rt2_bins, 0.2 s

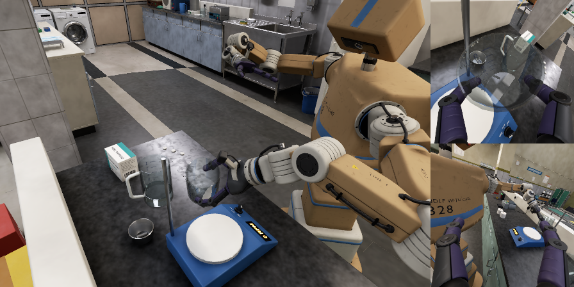R 347 -86 338, -49 87 -7, 84 49 23, 126, tips 0 -74 146, 0 74 147. L 469 360 204, 78 -27 -56, -5 -93 37, 74, tips 0 46 145, 0 -45 146. Camera 373 859 659, 11 -83 -55, -99 -14 1

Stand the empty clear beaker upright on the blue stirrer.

0 128 128 128 128 128 128 0 128 128 128 128 128 128 117 143 119 155 131 119 134 128 128 128 128 128 128
